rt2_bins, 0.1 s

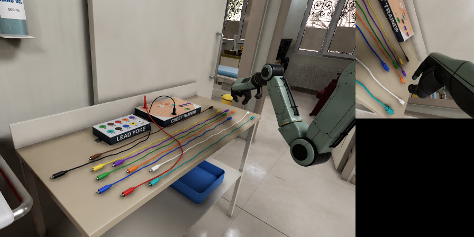R 599 -121 95, 28 -50 -82, 92 38 9, 8, tips 20 37 148, 21 75 151, 8 52 89, -13 49 80. Base. Camera -114 749 424, 76 -52 -40, -53 -85 9

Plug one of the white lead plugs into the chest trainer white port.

0 127 116 119 113 120 127 238 128 128 128 128 128 128 128 128 128 128 128 128 128 128 128
